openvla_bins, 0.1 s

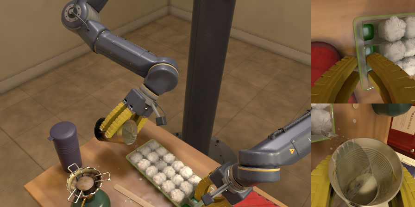R -123 97 929, -62 77 15, -52 -26 -81, 70. L 138 268 852, -38 56 74, -61 -75 25, 12. Camera 781, 1 -76 -65

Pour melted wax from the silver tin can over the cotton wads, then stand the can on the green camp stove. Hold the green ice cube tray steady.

133 131 124 128 128 130 139 128 128 128 128 128 128 24
